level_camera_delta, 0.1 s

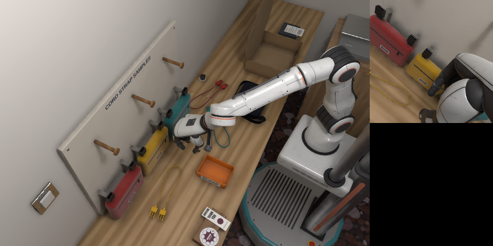R 12 1107 681, 7 100 0, -93 7 37, 17, tips 21 39 176, 22 93 178, 9 62 105, -14 57 94, -30 56 85. Camera 1368, 0 81 59, 100 0 0

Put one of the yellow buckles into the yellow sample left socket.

R464538465499497503503t500498500i499503500m500500500r500500500l500500500
